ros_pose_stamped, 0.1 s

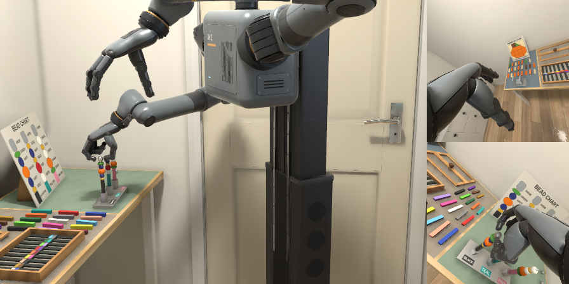R 397 -388 153, 6 -2 -100, 91 -40 6, 10, tips 17 28 107, 26 65 109, 6 44 74, -13 40 67. L 463 274 471, 6 -1 -100, -100 0 -6, 96, tips 17 13 122, 29 -106 123, 6 -107 125, -18 -107 121. Base. Camera 722 1417 639, -36 -90 -23, -93 38 -2
right_pose: {position: {x: 0.3968, y: -0.3879, z: 0.1530}, orientation: {x: 0.837, y: 0.546, z: 0.020, w: 0.025}}
right_gripper: {position: 0.0101}
right_thumb: {thumb_x: 0.0168, thumb_y: 0.0277, thumb_z: 0.1071}
right_index: {index_x: 0.0256, index_y: 0.0650, index_z: 0.1092}
right_middle: {middle_x: 0.0056, middle_y: 0.0437, middle_z: 0.0744}
right_ring: {ring_x: -0.0131, ring_y: 0.0404, ring_z: 0.0667}
left_pose: {position: {x: 0.4629, y: 0.2737, z: 0.4710}, orientation: {x: -0.706, y: 0.708, z: -0.026, w: 0.017}}
left_gripper: {position: 0.0960}
left_thumb: {thumb_x: 0.0169, thumb_y: 0.0126, thumb_z: 0.1220}
left_index: {index_x: 0.0291, index_y: -0.1060, index_z: 0.1235}
left_middle: {middle_x: 0.0056, middle_y: -0.1069, middle_z: 0.1246}
left_ring: {ring_x: -0.0180, ring_y: -0.1070, ring_z: 0.1210}
base: {forward: 0.0000, left: 0.0000, turn_left: 0.000}

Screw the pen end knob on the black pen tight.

right_pose: {position: {x: 0.3989, y: -0.3866, z: 0.1540}, orientation: {x: 0.705, y: 0.708, z: 0.030, w: 0.017}}
right_gripper: {position: 0.0106}
right_thumb: {thumb_x: 0.0169, thumb_y: 0.0278, thumb_z: 0.1071}
right_index: {index_x: 0.0261, index_y: 0.0649, index_z: 0.1093}
right_middle: {middle_x: 0.0056, middle_y: 0.0437, middle_z: 0.0740}
right_ring: {ring_x: -0.0132, ring_y: 0.0406, ring_z: 0.0664}
left_pose: {position: {x: 0.4640, y: 0.2742, z: 0.4706}, orientation: {x: -0.706, y: 0.707, z: -0.026, w: 0.017}}
base: {forward: 0.0000, left: -0.0002, turn_left: 0.000}
